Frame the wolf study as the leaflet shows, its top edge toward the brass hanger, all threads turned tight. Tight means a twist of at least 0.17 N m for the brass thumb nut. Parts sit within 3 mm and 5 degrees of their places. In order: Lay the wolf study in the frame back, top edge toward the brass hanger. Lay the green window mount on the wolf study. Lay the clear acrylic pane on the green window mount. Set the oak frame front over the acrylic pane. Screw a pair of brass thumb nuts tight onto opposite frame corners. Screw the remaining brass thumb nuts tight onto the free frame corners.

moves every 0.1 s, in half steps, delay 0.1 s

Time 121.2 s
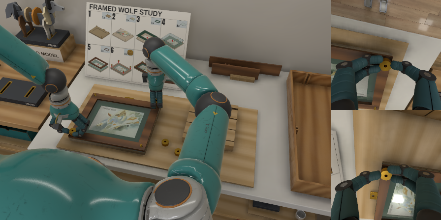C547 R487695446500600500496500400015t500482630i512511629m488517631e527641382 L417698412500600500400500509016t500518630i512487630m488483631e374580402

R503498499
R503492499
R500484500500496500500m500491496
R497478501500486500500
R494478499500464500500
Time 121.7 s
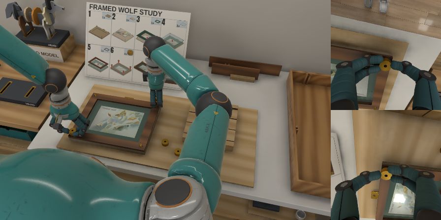C547 R487693445500600500496500400015t500482630i512511629m488517631e527640382 L417698412500600500400500509016t500518630i512487630m488483631e374580402

R490478498500444500500i500499500m500492496
R490480498500440500500
R492484499498448499500t500505498e497482503
R494492498497470501500m500493496e498486504
R498496499499490502500i500500501
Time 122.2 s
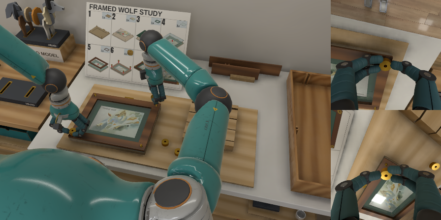C547 R485688445500600500539500408015t500482630i512511629m488517631e526636383 L417698412500600500400500509016t500518630i512487630m488483631e374580402

hold
Rt500504498
R500504500i500501500
R502514501m500494497
R506524502t500503498
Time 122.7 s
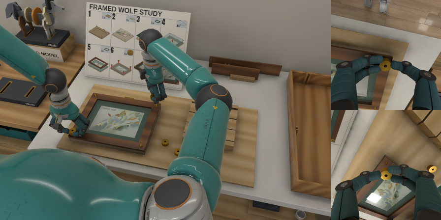C547 R485688445500600500543500410015t500482630i512511630m488517631e526636383 L417698412500600500400500509016t500518630i512487630m488483631e373580402

R506530502
R506528501t500504498m500493496
R504522500i500499499m500492496
R502518501t500505498
R500514500 Lt500492495i500502500
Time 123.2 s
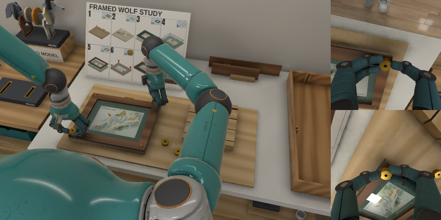C547 R486694445500600500543500410015t500482630i512512630m488517631e526639382 L417698412500600500400500509016t500518630i512487630m488483631e373580402

R500512500i500499500m500491496
R498510499
R498508499m500492496
Rt500506497
Ri500498500
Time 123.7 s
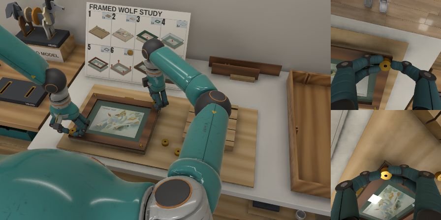C547 R486696445500600500543500410015t500482630i512512629m488517631e526640382 L417698412500600500400500509016t500518630i512487630m488483631e374581402

Rm500490496
Ri500498499m500490495
R498508499500504500500t500507497m500490496
R498508499501528498500m500491496
R498508499501552498500i500497499
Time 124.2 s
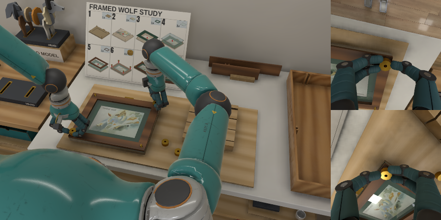C547 R486696445500600500542500409015t500482630i512512629m488517631e526640382 L417698412500600500400500509016t500518630i512487630m488483631e373581402

R498508499500564500500
R496508498500562500500t500507496m500490495
R496508500500540500500
R496508500500516500500
Rt500508497
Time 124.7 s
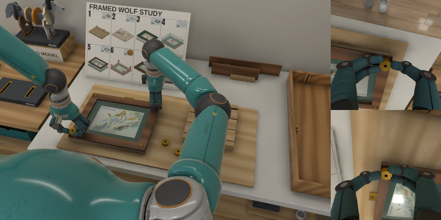C547 R487697445500600500496500400015t500482629i512512629m488517630e526642382 L417698412500600500400500509016t500518630i512487630m488483631e373581402

hold
R496506500
R496500500
R496494500
R496486500500494500500
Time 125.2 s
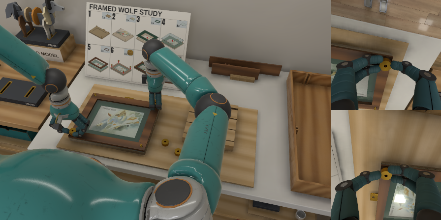C547 R487696445500600500494500400015t500482630i512512629m488517630e526642382 L417698412500600500400500509016t500518630i512487630m488483631e373581402

R496476500500486500500
R494472499500464500500t500506497i500499500m500492497
R496470500498444499500t500505497m500493497
R496474498497440501500t500504497i500500501
R496478498499448502500i500501500 Lt500493496i500501500m500508496
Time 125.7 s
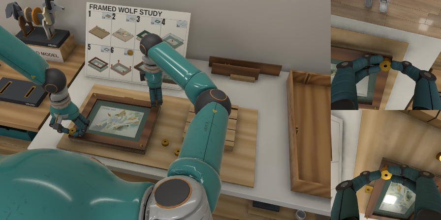C547 R485691445500600500519500402015t500482630i512512630m488517631e526638383 L417698412500600500400500509016t500518630i512487630m488483631e373580402

R498486499500470500500m500494497
R500494500500490500500i500501500
Rt500504498m500492497
Ri500499500m500492496
Rt500505498m500491496
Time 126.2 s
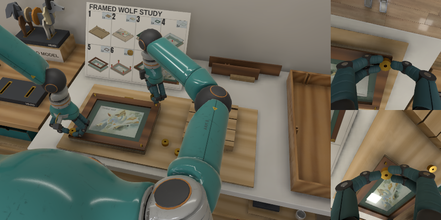C547 R485687445500600500543500410015t500482630i512512629m488517631e526636383 L417698412500600500400500509016t500518630i512487630m488483631e373580402

hold
R502508501t500505497
R504520502m500493496
R506528502
R506528502
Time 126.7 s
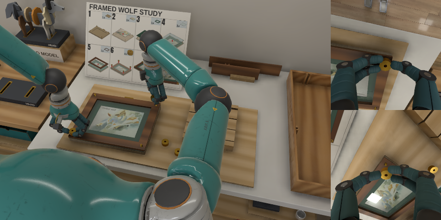C547 R485689445500600500543500409015t500482630i512512630m488517631e526638383 L417698412500600500400500509016t500518630i512487630m488483631e373580402

R504524502
R502520501
R500516500
R500512500
R500514500m500490495
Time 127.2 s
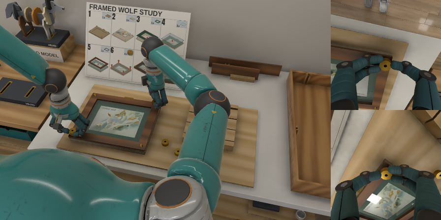C547 R486695446500600500543500410015t500482629i512512629m488517631e526640382 L417698412500600500400500509016t500518630i512487630m488483631e373580402

R502514501t500507497i500498500
R501514498m500489495
R501512498t500508496i500498500
hold
hold
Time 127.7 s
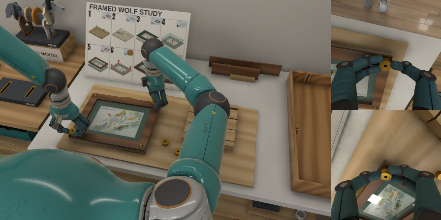C547 R486696446500600500543500409015t500482629i512511629m488517631e526641382 L417698412500600500400500509016t500518630i512487630m488483631e374581402

R501510498500526500500e500498500
R501508498500554500500
R498508499501566498500
R498508499500564500500
R498508499500542500500
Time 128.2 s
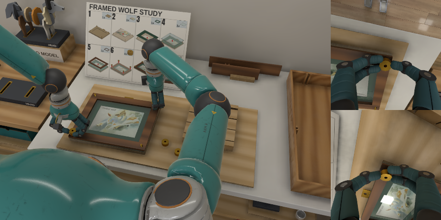C547 R486696446500600501513501401015t500482629i512511628m488517631e526641382 L417698412500600500400500509016t500518630i512487631m488483631e374580402

hold
hold
hold
R500506500500500504500
R502504501501500509500
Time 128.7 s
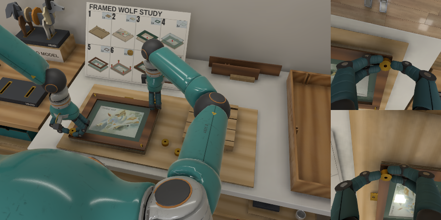C547 R486696445500600501494501400015t500482629i512511629m488517631e526641382 L417698412500600500400500509016t500518630i512487631m488483631e374580402

R503504499503500514500
R504504500504500521500
R503504499506500527500
R503500499506500527500t500506497i500501501m500492496 Lt500494496i500501499m500507497
R503500499507500525500 Li500502499
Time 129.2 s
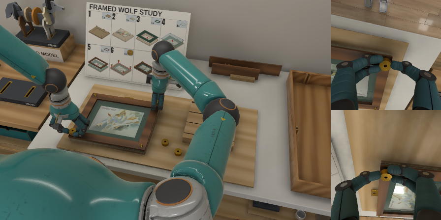C547 R487697445485599503494503400015t500482629i512511629m488517631e533645379 L417698412500600500400500509016t500518630i512487631m488483631e374580402

R502500501504500521500t500505498
R502500501503500512500 Lt500493496
R500500500500500504500 Lm500508496
Rm500491496
hold
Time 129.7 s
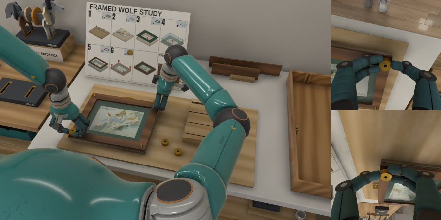C547 R487696445470595507494505400015t500482630i512511630m488517631e538648375 L417698412500600500400500509016t500518630i512487630m488483631e374580402

hold
hold
R500502500
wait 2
R500504500
R500506500
R500506500t500506497
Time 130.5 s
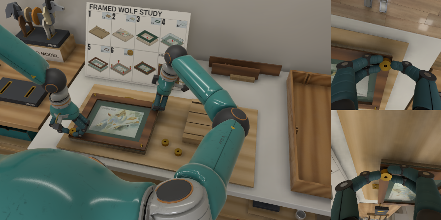C547 R487697445470595506494505400015t500482630i512512630m488517631e538648375 L417698412500600500400500509016t500518630i512487630m488483631e374580402

R498506499
Ri500499500
Rm500490495
Rt500507497
hold
R500500500
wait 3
Rt500506497m500491496
R500502500t500502499m500496499
R498504499t500499500i500501500m500501500
Rt500498500i500502500m500502500
Rt500497500i500504500m500503500
Rt500496500i500505500m500504500
Rt500492501i500512501m500506500
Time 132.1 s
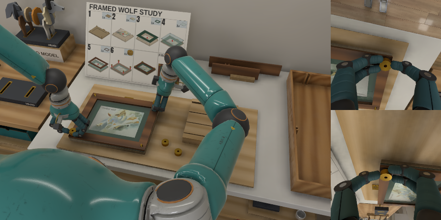C547 R487698445470595507494505400019t500480630i512513629m488519631e538649375 L417698412500600500400500509016t500518630i512487630m488483631e374580402

Rt500495500i500509501m500504500
Rt500498500
hold
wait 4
R503498499
R502498501502496496500
